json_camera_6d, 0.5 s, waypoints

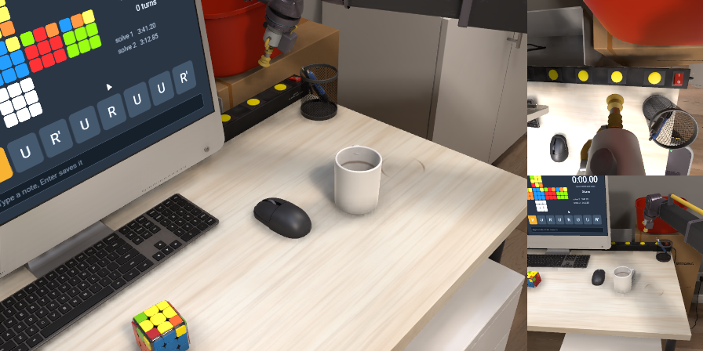R 0 -230 1272, -31 69 66, 50 -47 73, 40. Camera 698, -5 -81 -59
{"arm": {"position": [0.000, -0.230, 1.272], "rotation": [-0.811, -0.552, 0.194, 0.496, -0.472, 0.729], "gripper": 0.040}}

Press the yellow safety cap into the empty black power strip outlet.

{"done": true}
